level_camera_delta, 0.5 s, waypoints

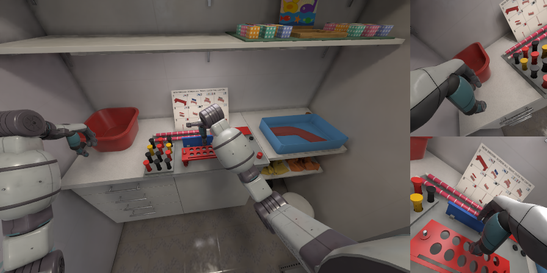R -9 542 589, 0 100 -1, -13 1 99, 71, tips 22 12 153, 30 104 155, 6 104 155. L -534 460 430, 0 100 -1, 13 -1 -99, 43, tips 21 -26 153, 30 -89 155, 6 -90 154. Base. Head -8 42. Camera 1551, 0 67 74, 100 0 0

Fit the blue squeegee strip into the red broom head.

R478501560501500500462t500518500i500478500m500479500 L500500500500500500499t500500500i500500500m500500500 B500500500
